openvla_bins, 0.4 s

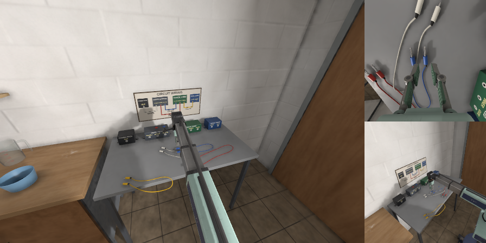R -39 164 956, 0 87 49, -18 -48 86, 28. Base. Camera 1519, 0 -87 -49

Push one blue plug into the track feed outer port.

133 152 143 126 121 126 54 128 128 128
